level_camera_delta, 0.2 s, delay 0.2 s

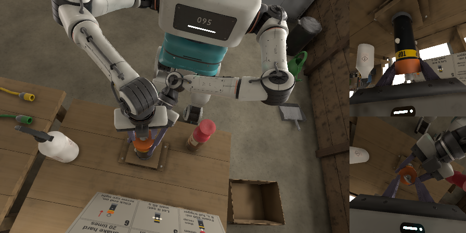R -29 589 190, 0 100 0, 99 0 13, 52. L -39 660 175, -43 53 -73, 86 0 -51, 73. Base. Camera 845, 12 91 41, 99 -13 0

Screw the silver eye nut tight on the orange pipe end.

R500499500499422500500 L500500500500500500490 B500500500
